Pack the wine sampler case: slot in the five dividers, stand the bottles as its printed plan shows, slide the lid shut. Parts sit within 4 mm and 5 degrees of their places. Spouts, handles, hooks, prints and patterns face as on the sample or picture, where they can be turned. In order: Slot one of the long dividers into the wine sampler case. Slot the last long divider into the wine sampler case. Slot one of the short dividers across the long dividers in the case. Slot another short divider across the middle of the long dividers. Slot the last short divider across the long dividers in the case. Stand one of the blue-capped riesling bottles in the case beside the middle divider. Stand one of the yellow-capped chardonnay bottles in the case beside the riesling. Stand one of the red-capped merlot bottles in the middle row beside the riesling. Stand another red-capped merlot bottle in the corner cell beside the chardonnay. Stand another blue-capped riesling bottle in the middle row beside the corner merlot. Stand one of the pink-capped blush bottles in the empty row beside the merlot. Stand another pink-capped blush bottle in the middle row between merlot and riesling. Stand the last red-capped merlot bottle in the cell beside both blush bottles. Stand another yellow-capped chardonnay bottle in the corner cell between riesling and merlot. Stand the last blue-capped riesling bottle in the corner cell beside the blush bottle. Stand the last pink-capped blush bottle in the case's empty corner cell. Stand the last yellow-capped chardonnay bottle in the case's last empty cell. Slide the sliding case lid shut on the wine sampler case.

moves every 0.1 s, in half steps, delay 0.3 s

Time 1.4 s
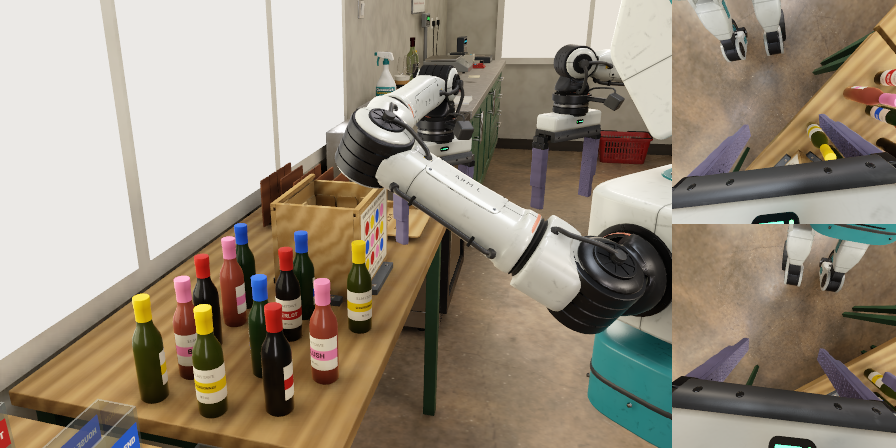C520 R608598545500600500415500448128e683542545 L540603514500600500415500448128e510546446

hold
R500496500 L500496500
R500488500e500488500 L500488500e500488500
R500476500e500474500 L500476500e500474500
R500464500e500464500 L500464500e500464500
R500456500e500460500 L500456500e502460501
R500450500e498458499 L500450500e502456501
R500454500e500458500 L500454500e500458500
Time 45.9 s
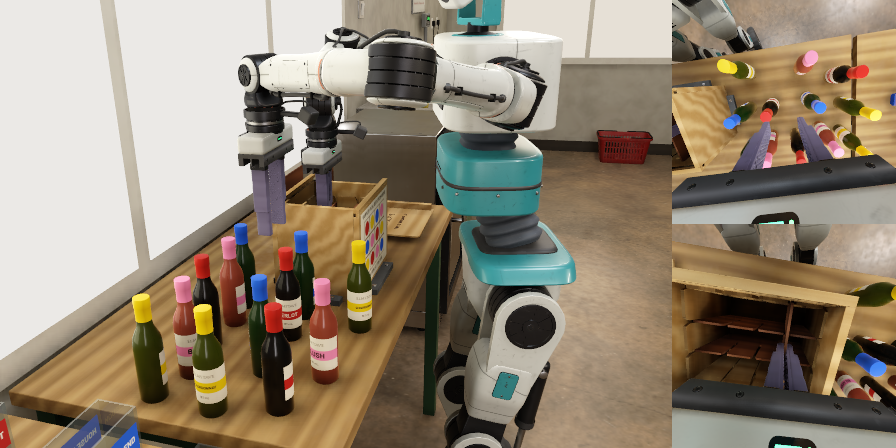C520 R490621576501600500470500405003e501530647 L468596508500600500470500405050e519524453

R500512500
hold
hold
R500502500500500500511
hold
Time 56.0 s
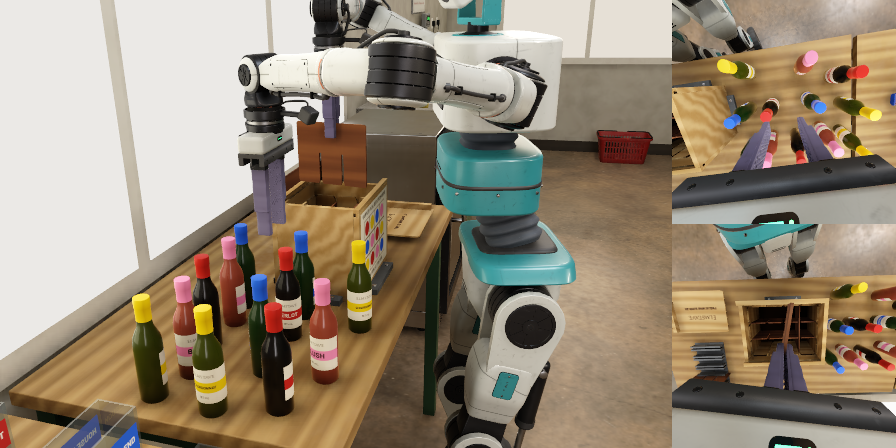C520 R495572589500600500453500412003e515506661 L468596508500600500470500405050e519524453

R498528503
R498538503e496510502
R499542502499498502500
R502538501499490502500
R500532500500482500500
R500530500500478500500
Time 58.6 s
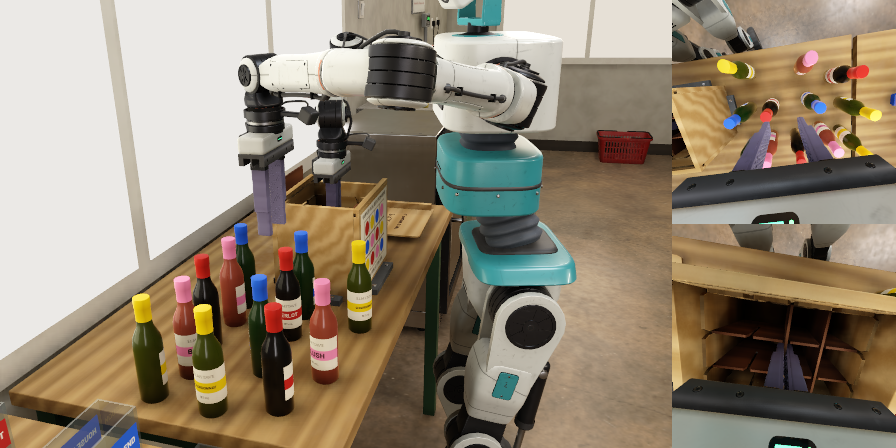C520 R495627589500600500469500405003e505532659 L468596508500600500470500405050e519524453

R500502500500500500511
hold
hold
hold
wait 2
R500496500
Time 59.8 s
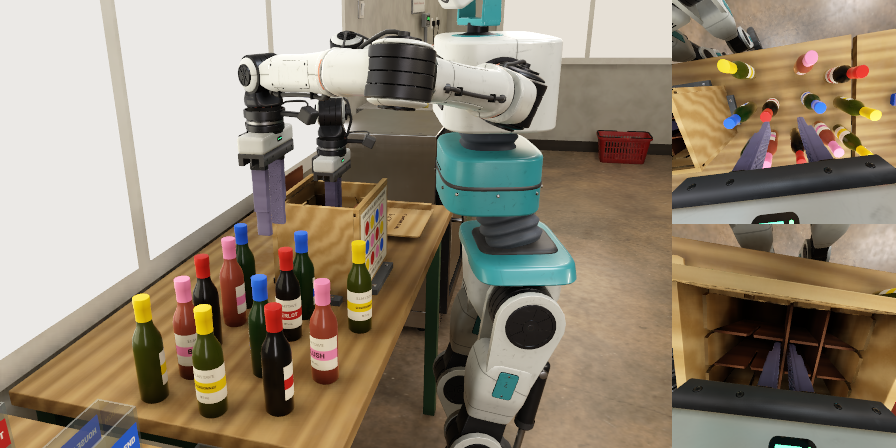C520 R495623589500600500469500405014e506530659 L468596508500600500469500405050e519524453

R495410516
R487434541501508498500
R482462566501516498503e537480552
R478484577500526500500
R477498579500534500505
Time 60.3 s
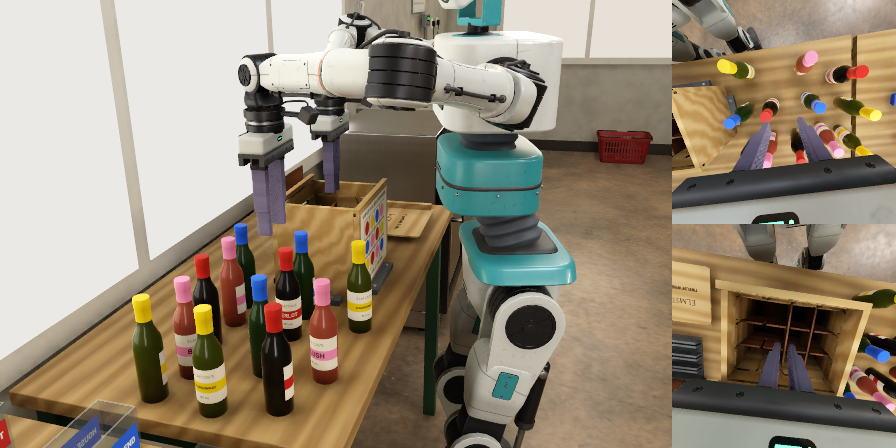C520 R493600594500600500467500406014e511520666 L468596508500600500470501405050e519524453

R478502577501536498500
R476502576503538499500
R476502576502538501500
R478500577502536501503
R479500576500536500500e536504533
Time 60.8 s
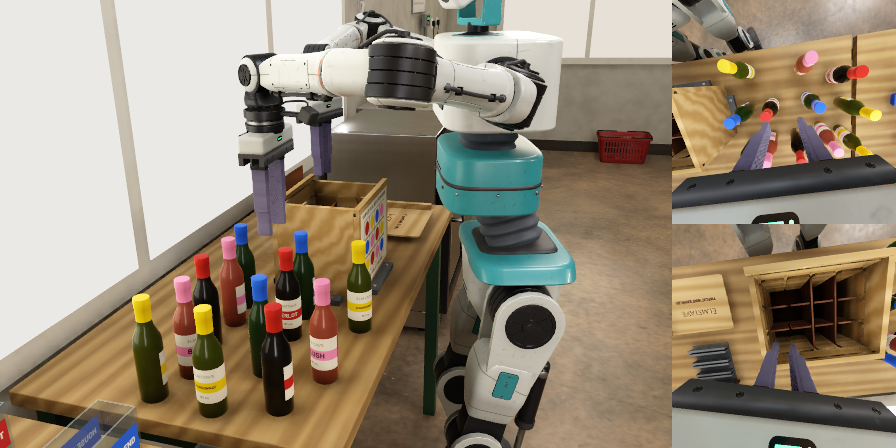C520 R487599616501600500439500420019e522520681 L468596508500600500470500405050e519524453

R477502575500538500500
R476502576502538501500
R478502577502536501503
R478500577500536500500
R479500576500536500500
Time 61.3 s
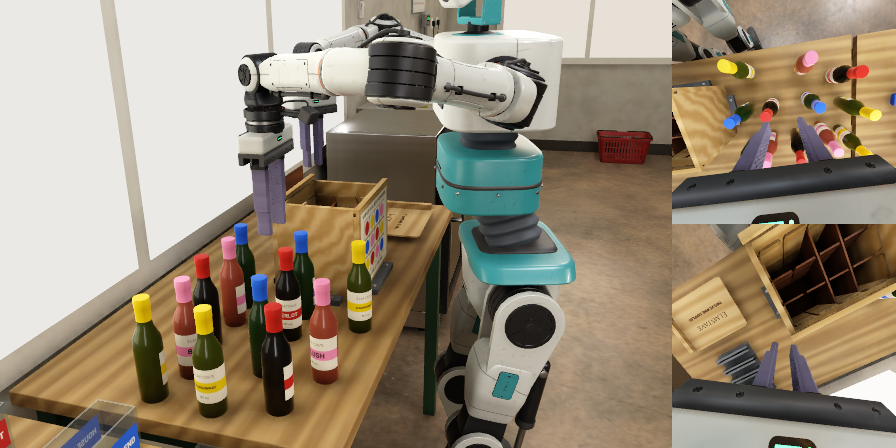C520 R480599637500600499415500447022e532523691 L468596508500600500470500405050e519524453

R477502575503536499500
R477502575503536499503e515502509
R478500577502538501500e514502508
R476498576502538501500e512504507
R479500576500536500500e507504504
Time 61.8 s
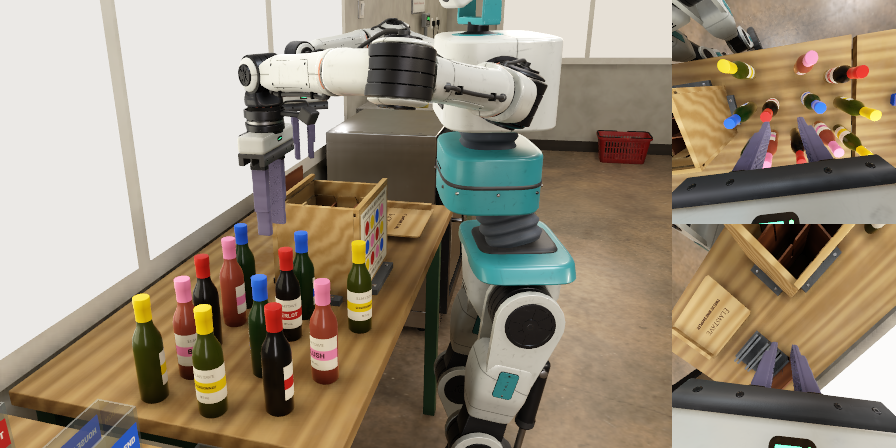C520 R474599659501600500402501480028e539526696 L468596508500600500470500405050e519524453

R477502575500536500503e503504502
R476502576502536501500e502504501
R477510579502534501500e492504498
R476528581502526501500
R477548575502516501500
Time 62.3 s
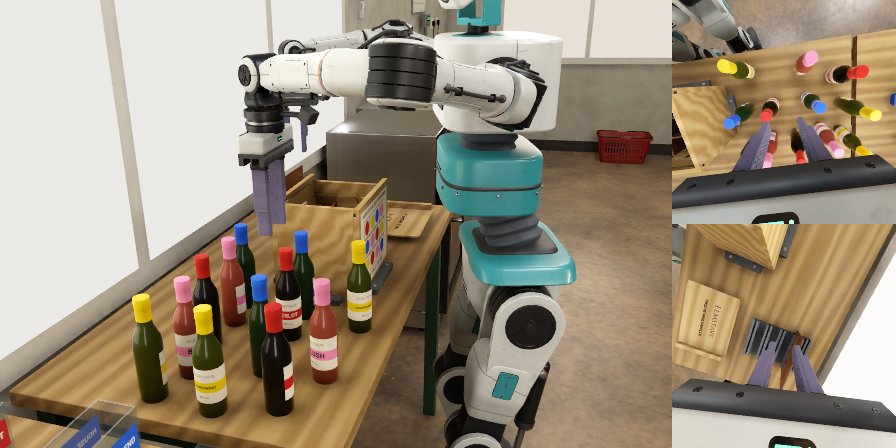C520 R467599680500600499401500516031e540527697 L468596508500600500470500405050e519524453

R484558551502508501500
R492558525
R497542510
R499522502
R499508497
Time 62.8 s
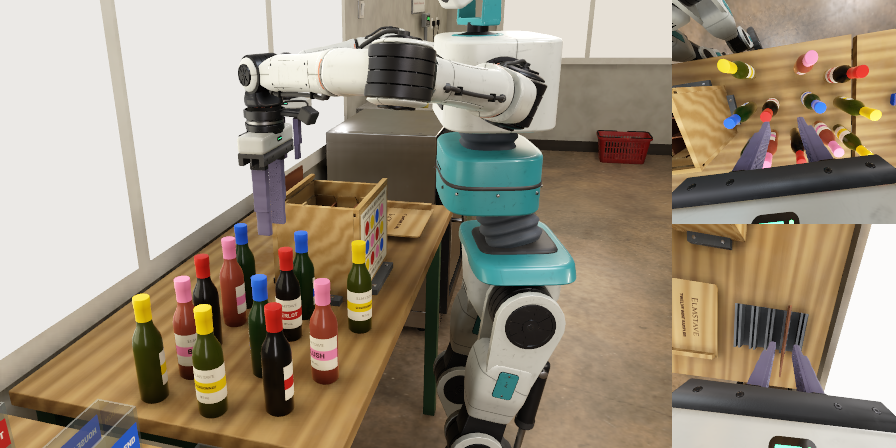C520 R463612696500600500405501530031e537532695 L468596508500600500469500405050e519524453

hold
hold
hold
R499512502500500500496
R501528503500500500489
R502542501
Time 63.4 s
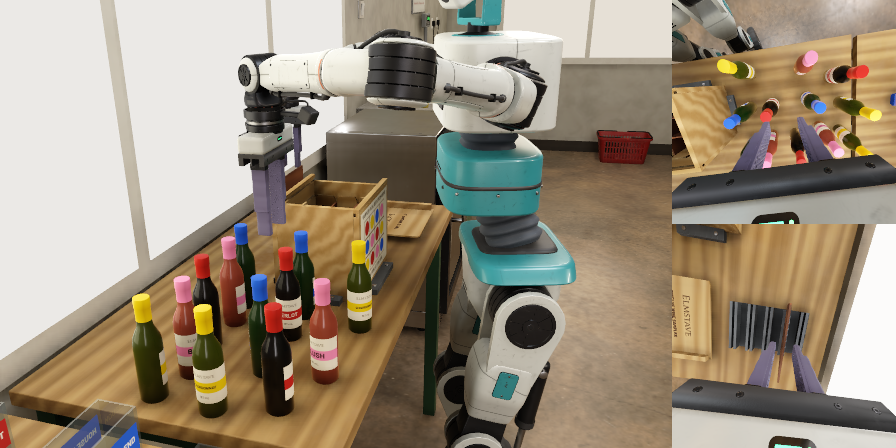C520 R463615696500600500405500530031e536533695 L468596508500600500470500405050e519524453

R502548501500500500485
R500542500
R500530500
R500516500
hold
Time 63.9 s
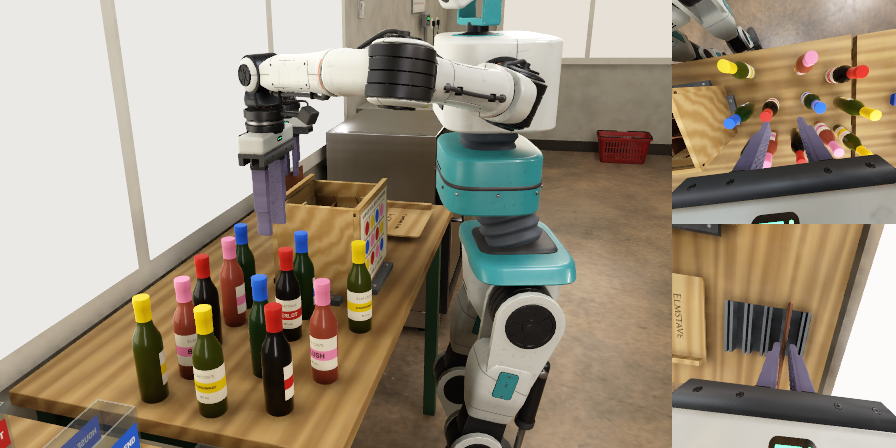C520 R463624697500600500405500530016e535537695 L468596508500600500469500405050e519524453

hold
R500498500500500500484
hold
hold
hold
hold
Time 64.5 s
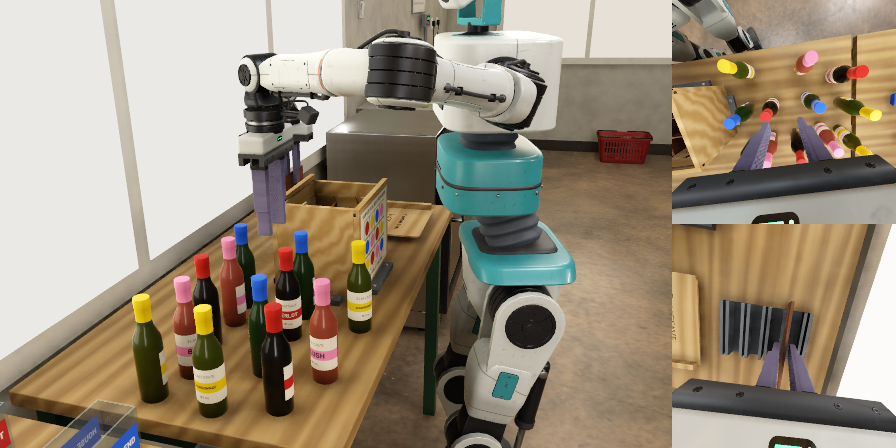C520 R463627697500600500405500530016e535538695 L468596508500600500470500405050e519524453

hold
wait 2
R500486500
R500466500
R500438500
R500418500e508466502
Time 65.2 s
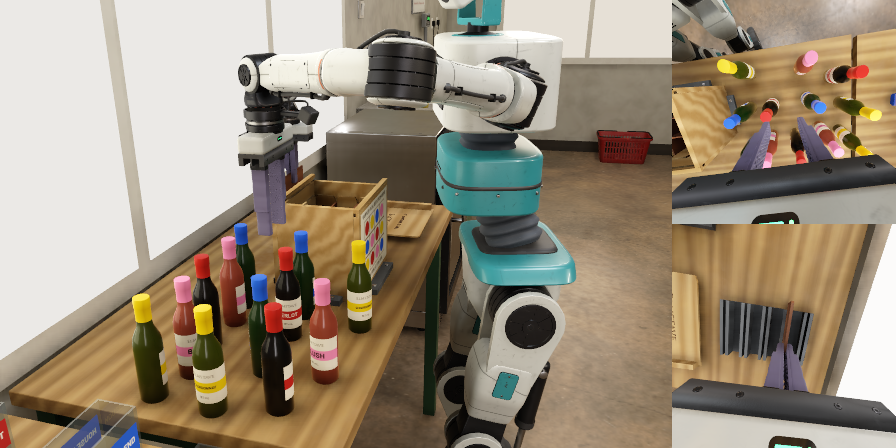C520 R463626697500600500405500530003e535537695 L468596508500600500470500405050e519524453

R500404500
R500396500
R500394500
R500394500
R501396494500490500500
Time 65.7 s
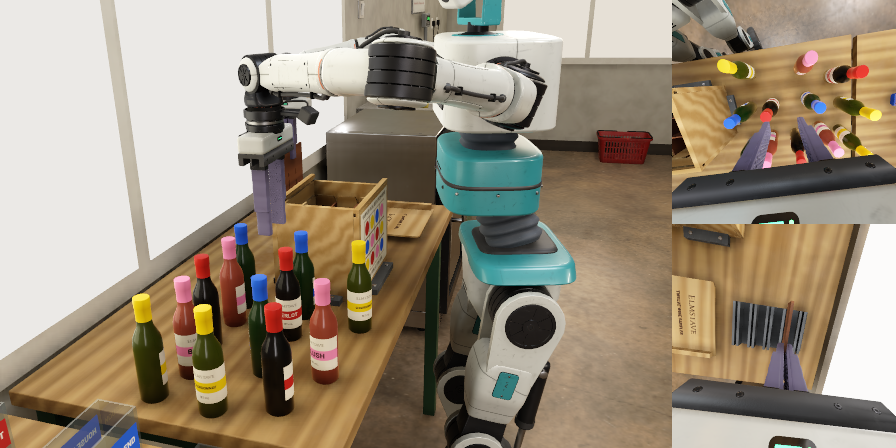C520 R463603697500600500405500530003e538529696 L468596508500600500470500405050e519524453

R506400485500480500500
R511412469501472498500e503462490
R518428450501466498500
R525450431500464500500
R531470421498464499500
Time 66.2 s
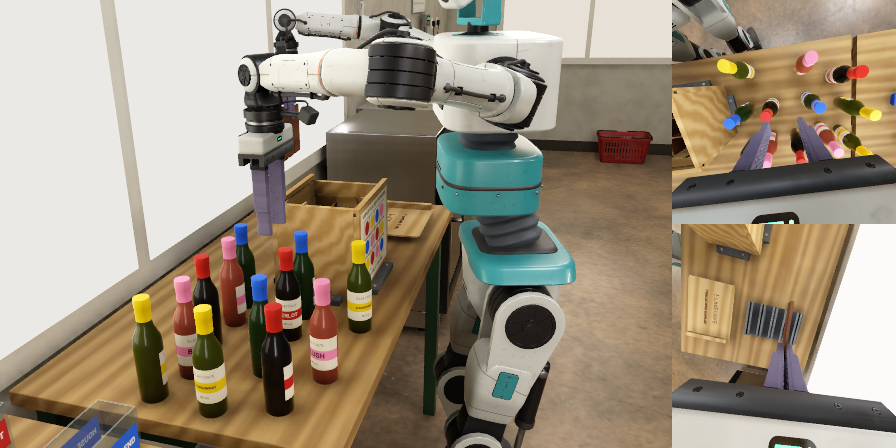C520 R464575693500600500401500517003e538520694 L468596508500600500470500405050e519524453

R534486415498464499500
R533498413498464499500
R534500411498464499500
R534500411498464499500e499490495
R532500410498464499500e493486491
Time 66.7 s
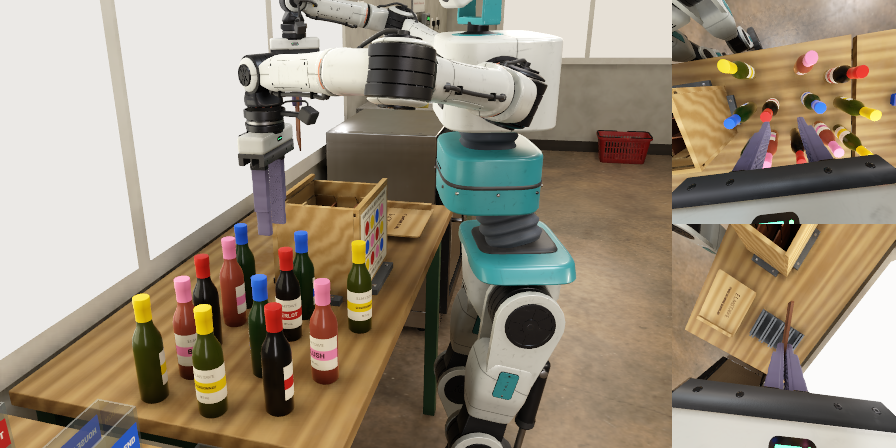C520 R472567671499600501402500482003e542517695 L468596508500600500469500405050e519524453

R532500410498464499500e488488488
R533500413498464499500e485488486
R533500413498464499500e481488484
R534500411498464499500e475484479
R533500413498464499500e473482475
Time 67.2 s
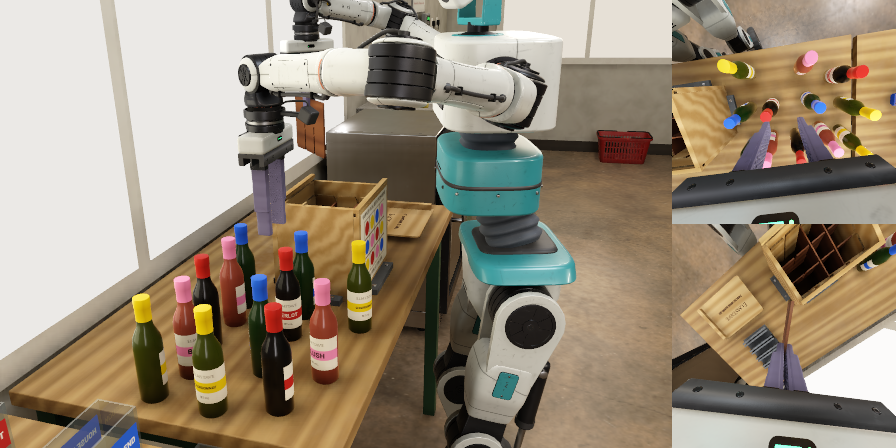C520 R482567647500600501414500449003e540514692 L468596508500600500470500405050e519524453

R531500412498464499500e469482470
R531500412498464499500e468480465
R534500411498466499500
R533500413500468500500
R529502424500476500500
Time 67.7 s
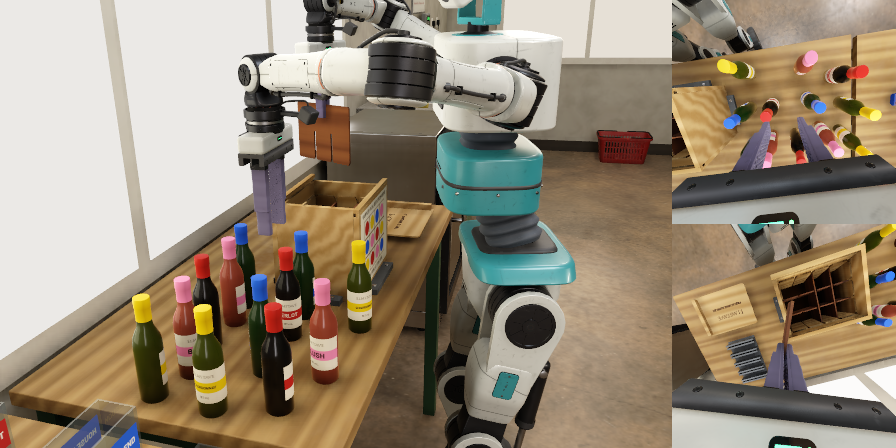C520 R491567622500600500437500422003e532509684 L468596508500600500470500405050e519524453

R524506440498486499500
R515514463
R505522484
R500520496
R500512500
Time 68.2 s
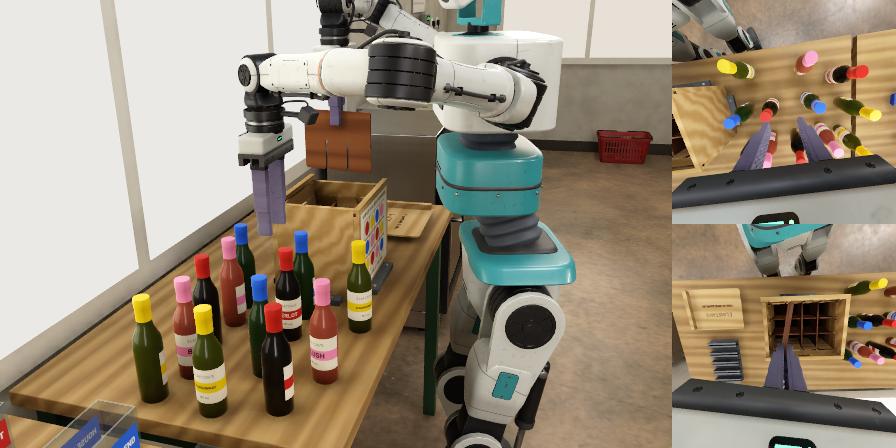C520 R498569603500600500453500412003e524505674 L468596508500600500469500405050e519524453

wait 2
R500500500
hold
R500502500
R499514502e502500501
R499528502e499504502
R500536500
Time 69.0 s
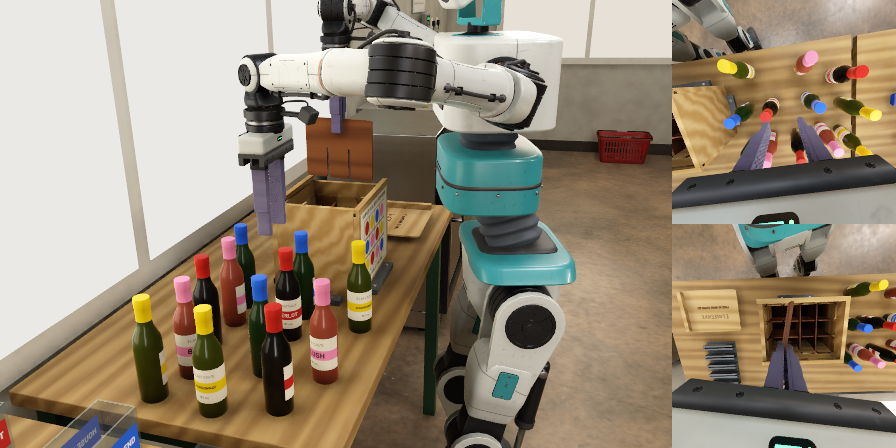C520 R499572603500600500453500412003e523506674 L468596508500600500470500405050e519524453

R500542500500498500500
R500538500500488500500
R500532500500480500500
R500530500500478500500
R500530500500480500500
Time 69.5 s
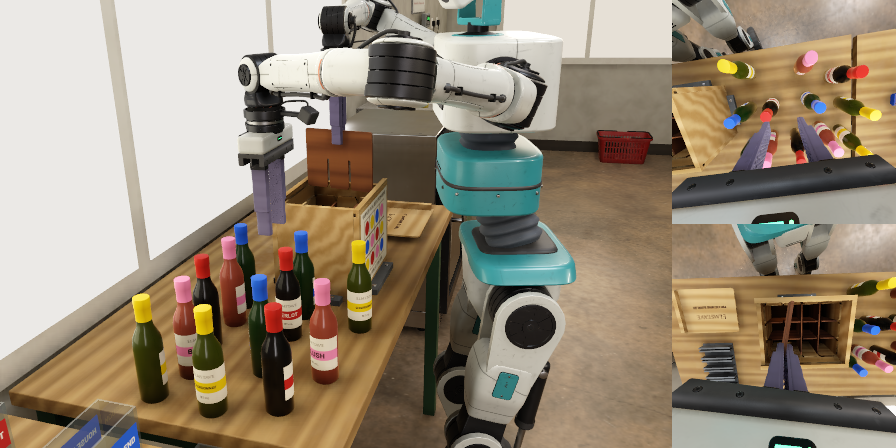C520 R498581603500600500455500411003e521510674 L468596508500600500470500405050e519524453

R500530500500488500500
R500528500
R500528500
R500530500e496508500
R500540500e494512499
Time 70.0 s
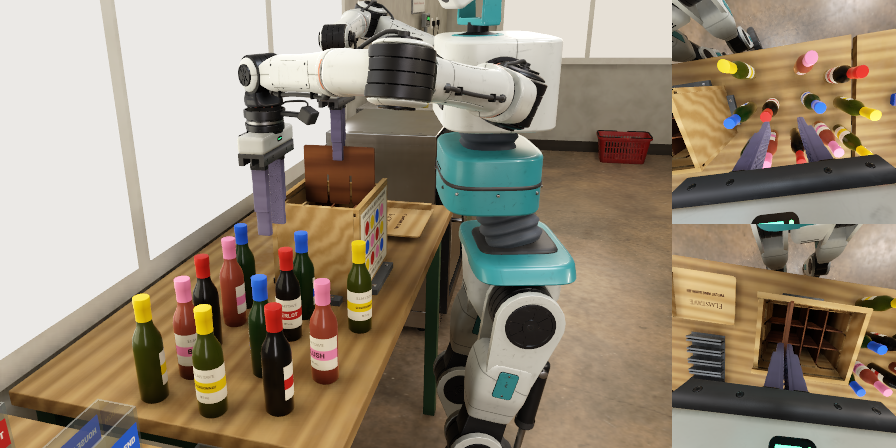C520 R498590603500600500470500405003e519514675 L468596508500600500470500405050e519524453

R502552501e491520499
R500568500e487530499
R500580500e482536494
R501584498e482538494
R500580500e485536494
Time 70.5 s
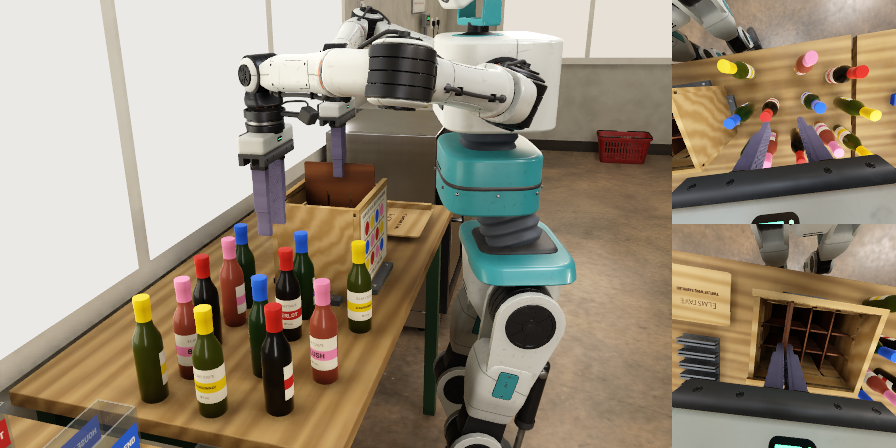C520 R498601603500600500469500405003e517520674 L468596508500600500470500405050e519524453

R500566500
R500548500
R500534500
R500524500
R500514500
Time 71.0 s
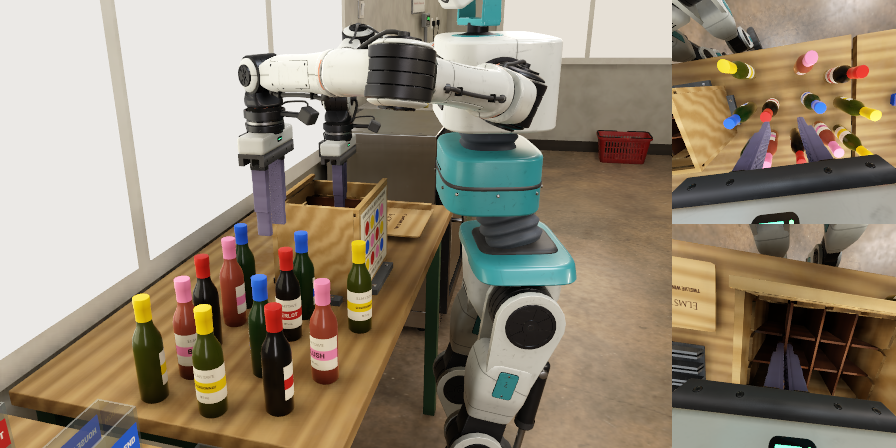C520 R499623603500600500470500405003e512529672 L468596508500600500469500405050e519524453

hold
hold
R500500500
hold
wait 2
R500500500500500500511
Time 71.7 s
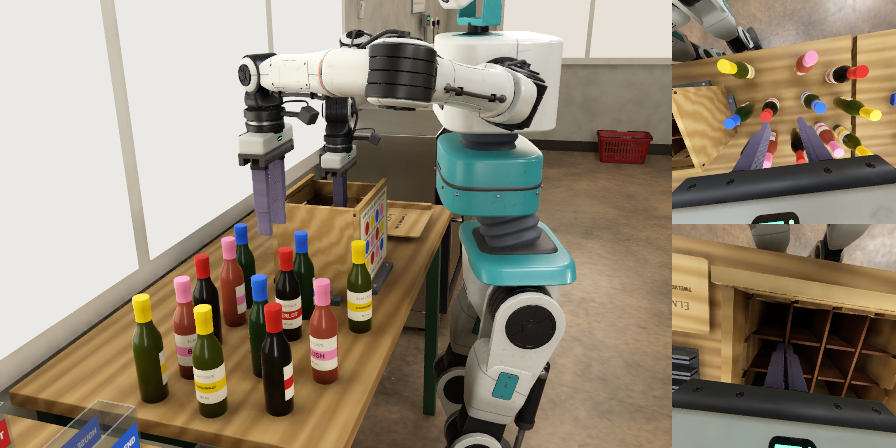C520 R499627603500600500469500405003e512531671 L468596508500600500470500405050e519524453

hold
hold
hold
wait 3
R500488500 L495500509
R500472500 L488502523
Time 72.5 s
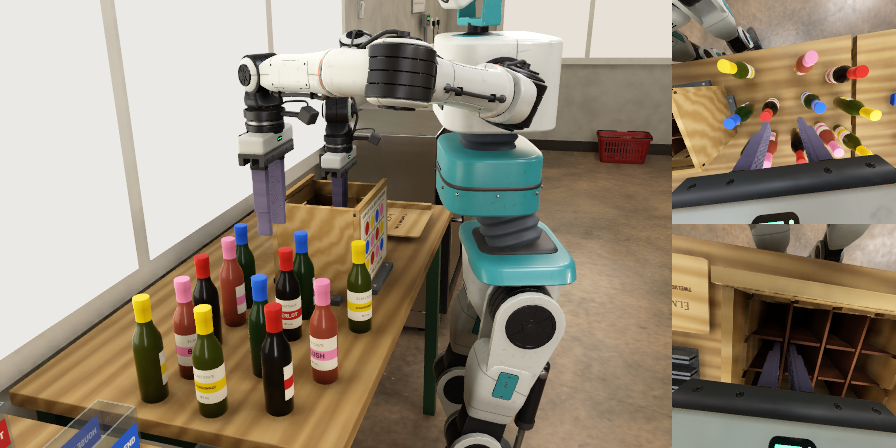C520 R499627603500600500469500405014e512531671 L468596508500600500470500405050e519524453

R499446502 L479504543
R499422502 L470506563
R501408505 L462506580
R505408512500500500503e528452519 L460508588
R509428524500510500500 L459506589
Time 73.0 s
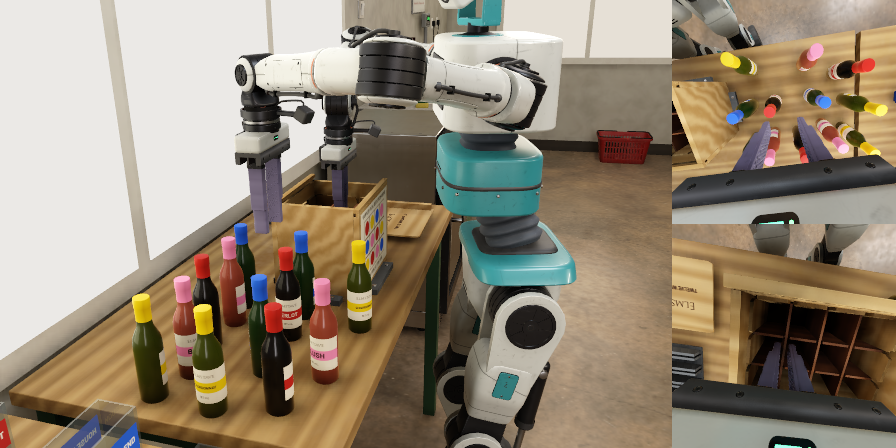C520 R499618603500600500469500405014e514525673 L465596515501600500470500405050e512524460

R513456540500520500504 L457506588
R514480543499528497500 L457512588e462504589
R511492537499534497503 L459518585
R511500532501536498500 L468524567
R509502531502536501500 L477530547501500503500
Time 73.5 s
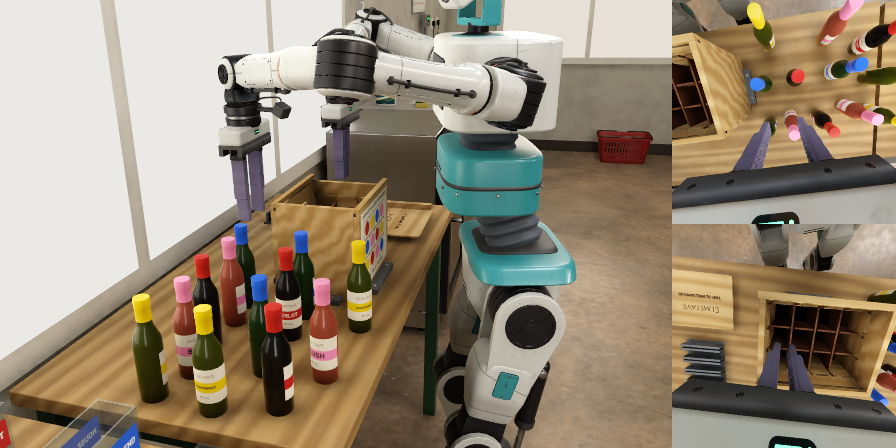C520 R501599610499600500460500408018e524518682 L453598540501600500470500405050e499524484

R509500528502536501500 L486526524
R509500528500538500503 L496518507
R509500528500538500500 L498508499
R510500529500536500500
R510500529501536498500e530500520
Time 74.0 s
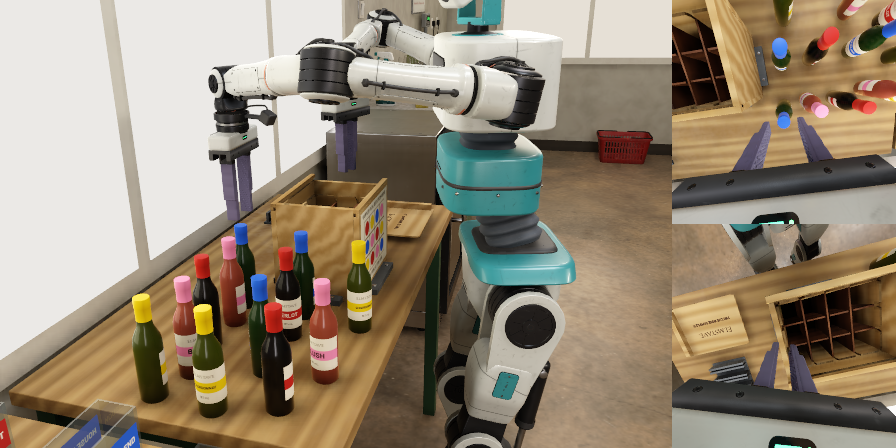C520 R504598619500600500431500428023e531519689 L447605554500600500470500405050e495529497

R510500529501536498503e529498517
R509500528500536500500
R509500528500536500500
R509500531500536500500
R509500531500536500503
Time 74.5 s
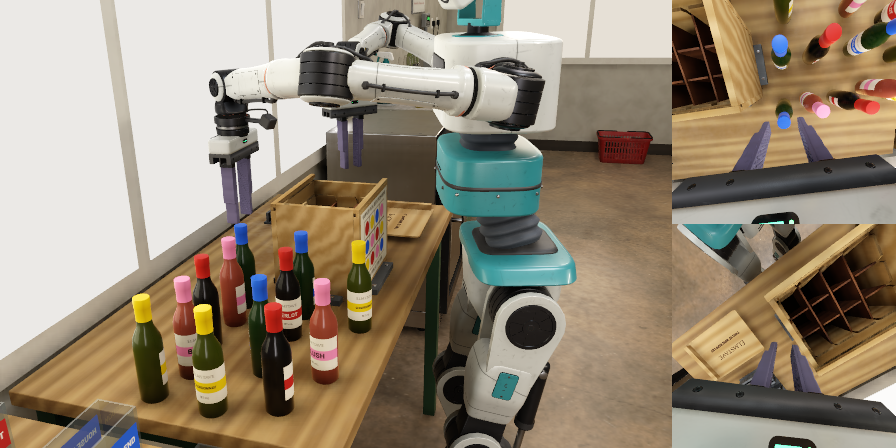C520 R506598627500600500410500457026e540521695 L447606553500600500470500405050e495529496

R510500529501536498500
R509500528503536499500
R509500528502536501500
R509500528500536500503
R510500529500536500500
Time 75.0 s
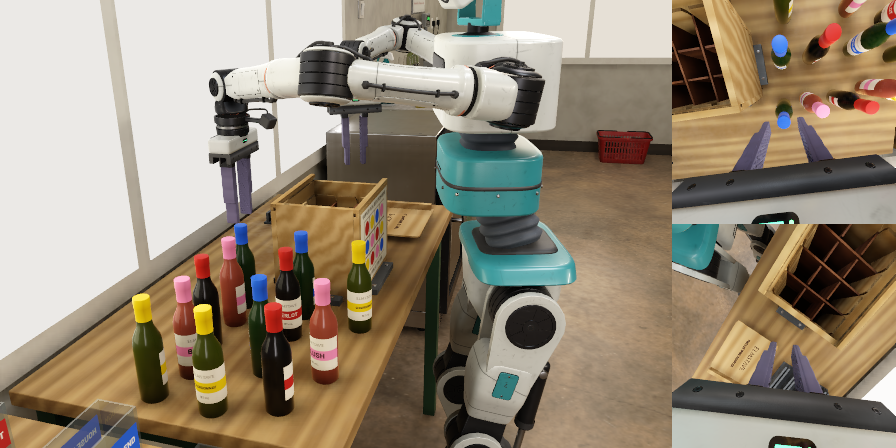C520 R509598635500600500400500491029e548525700 L447606554500600500470500405050e495529496

R510500529500536500500
R509500528500536500500
R508500530500536500503
R508500530501536498500
R509500528501536498500
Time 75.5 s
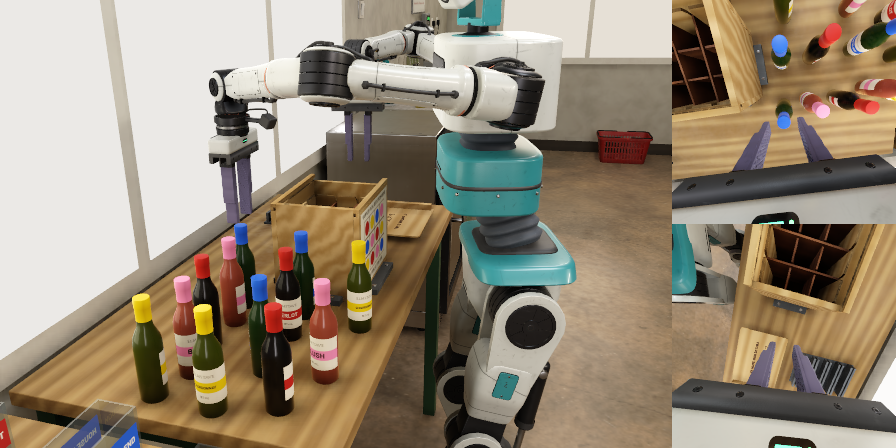C520 R512598643500600499404500526032e558530704 L447606553500600500470500405050e495529496

R510500529502536501500
R510500529502536501503
R510500529500534500500
R509500528500536500500
R508500530501536498500
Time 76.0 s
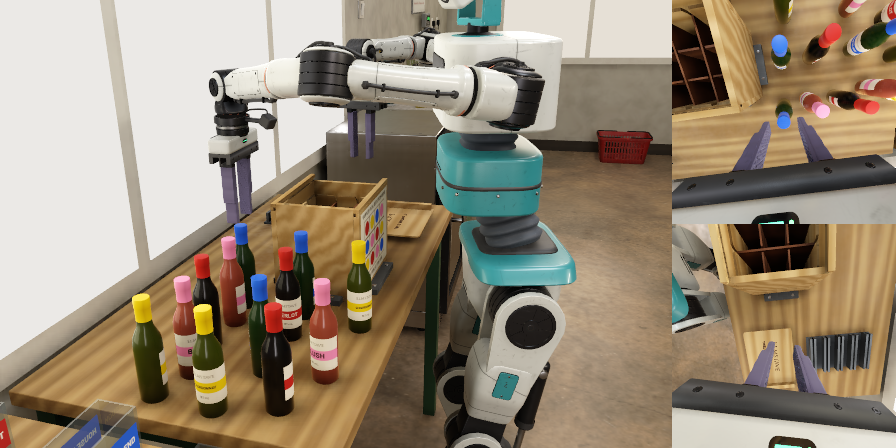C520 R514598652500600500419500558038e567535706 L447606553500600500470500405050e495529496

R509500528501536498503
R510500529500536500500
R510500529500536500500
R510500529502536501500
R508500530502536501503
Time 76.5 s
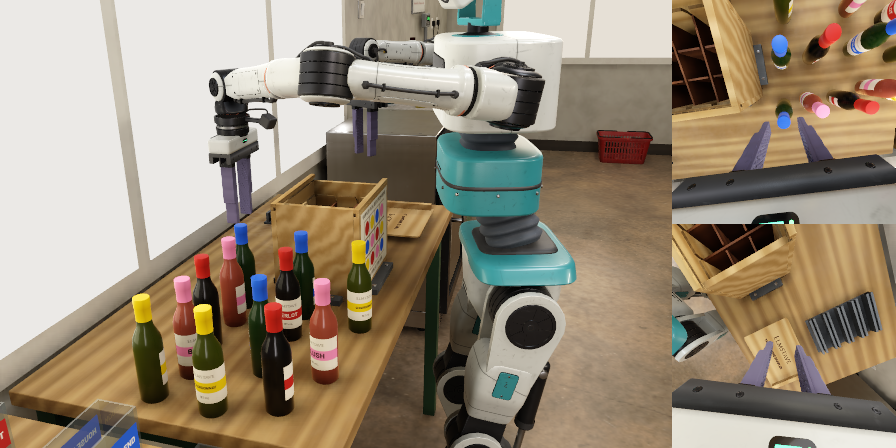C520 R517598660500600500444501583041e576540707 L447606553500600500470500405050e495529496

R509500528501536498500
R510502529501536498500e519520495
R510502529500536500500e524526495
R508500530500536500503
R510500529500536500500
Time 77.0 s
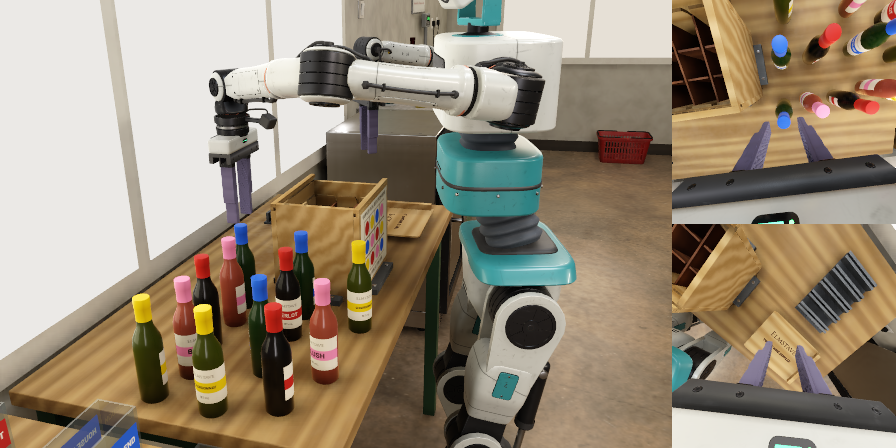C520 R519598668500600500476500597044e583545706 L447606553500600500470500405050e495529496

R510500529500536500500
R509500531500536500500
R511500537501534498503
R513500538503528499500
R511500532502518501500
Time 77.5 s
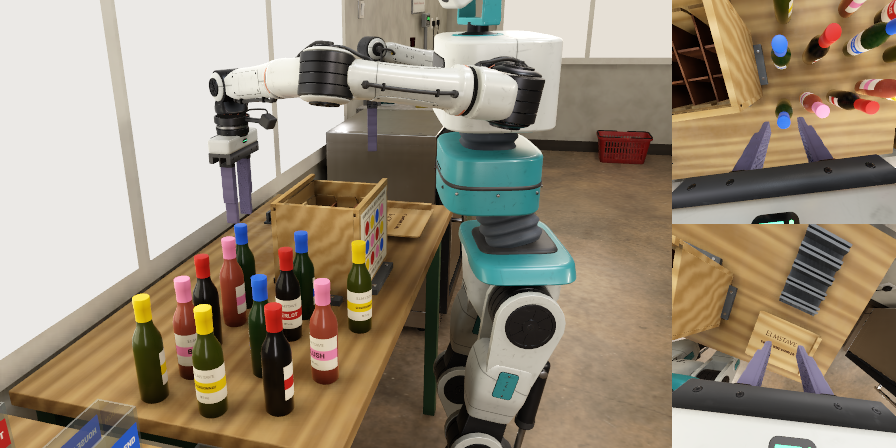C520 R522598677500600499512501599047e590550705 L447606553500600500470500405050e495529496

R508500521500510500500
hold
hold
hold
hold
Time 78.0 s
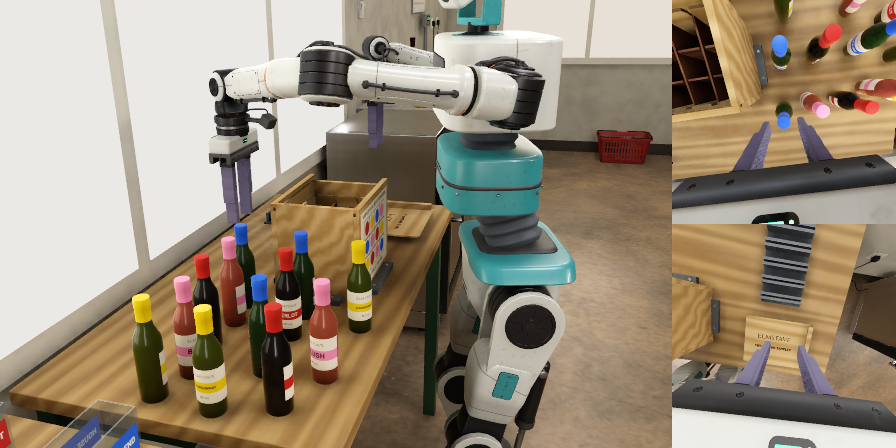C520 R525598685500600499531501595050e594553704 L447606553500600500470500405050e495529496

L500508500500500500495
L500516500500500500489
L500526500
L500532500500500500497
L500528500
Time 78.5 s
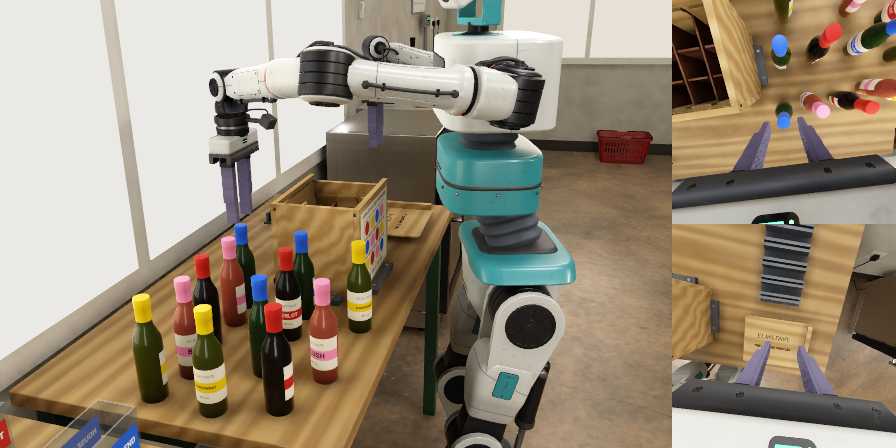C520 R525598685500600500531500595050e594553704 L447607553500600500470500405047e495530496

L500520500
L500510500
hold
hold
L500500500500500500464
